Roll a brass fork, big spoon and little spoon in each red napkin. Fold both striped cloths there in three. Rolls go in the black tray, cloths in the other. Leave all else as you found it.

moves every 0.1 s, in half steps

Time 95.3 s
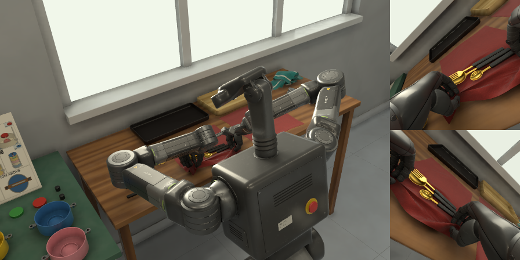C534 R528733561499600500444499583005t517541620i521560623m504563623r488563621l472564610e617663557 L487733537500600500556500417003t517457620i521441623m504437623r487438622l472436610e433684475

Rt500504499i500497500 Li500502500m500501500r500501500l500501500
R500504497i500497500 L500504494t500498500i500502500r500502500
R500504497m500498500r500498500l500498500 L499506496m500501500l500502500
R500506497t500499501i500499501m500499501 Li500502500m500501500
Rt499496502i500501501r500498500l500498500 L500508497t499500501m500501501r500501500l500502500
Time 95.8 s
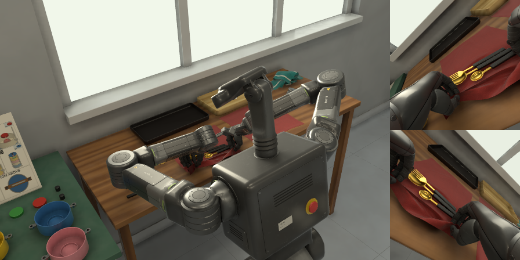C534 R528733561499600501444499583001t516543620i521558623m504561623r488560621l472562610e617664557 L487733537499600501556501417001t517456620i521442623m504439623r487440622l472438610e433684475

Rt499494502i500502501r500498500l500498500 Lt499503502i500500501m500500501r500501500
Rt499494502 Lt499501501i500501501m500500501r500502500
Rt500495502i500503501m500501501r500501500l500501500 Lt500499500m500501501r500502500l500502500
Rt499493503i500503502m500501502r500503500l500504500 L500508494t500496499i500502500m500502500r500502500
Rt500497501i500504501m500502501r499500500l500500499 L500508494t501494498i500503499m500502500r500502500
Rt500504499i500499500m500500501r500498500 Lt500496499l500501500
